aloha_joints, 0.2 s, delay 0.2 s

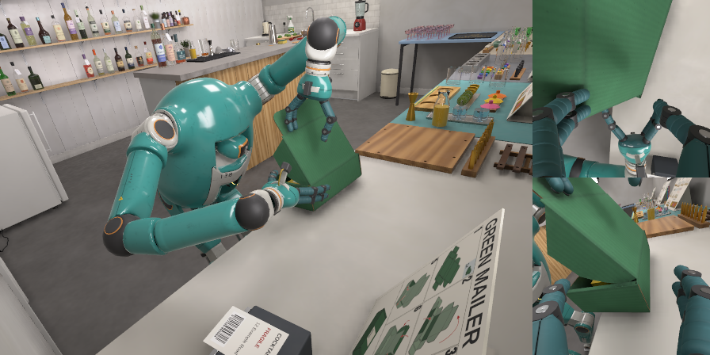R joints 65 63 -26 99 139 -67 31, 482 -90 913, -18 95 -24, 97 14 -18, 126, tips 0 -75 145, 12 74 146, -12 74 147. L joints 150 45 -91 81 -47 92 69, 466 -10 1029, -16 -10 -98, 99 2 -17, 80, tips 0 50 145, 12 -47 147, -12 -47 147. Torso joints 344. Base. Camera 915 -679 1326, -60 65 -47, 77 63 -11
[2.620, 0.788, -1.592, 1.422, -0.819, 1.600, 1.204, 0.63, 0.000, 0.050, 0.145, 0.012, -0.047, 0.147, -0.012, -0.047, 0.147, 1.139, 1.105, -0.454, 1.733, 2.419, -1.166, 0.541, 1.00, 0.000, -0.075, 0.145, 0.012, 0.074, 0.146, -0.012, 0.074, 0.147, 0.344, 0.000, 0.000, 0.000]

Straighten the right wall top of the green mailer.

[2.621, 0.788, -1.592, 1.424, -0.818, 1.599, 1.205, 0.64, 0.000, 0.050, 0.145, 0.012, -0.049, 0.147, -0.012, -0.048, 0.147, 1.163, 1.023, -0.520, 1.720, 2.291, -1.099, 0.512, 1.00, 0.000, -0.075, 0.145, 0.012, 0.074, 0.146, -0.012, 0.074, 0.146, 0.344, 0.000, 0.000, 0.000]
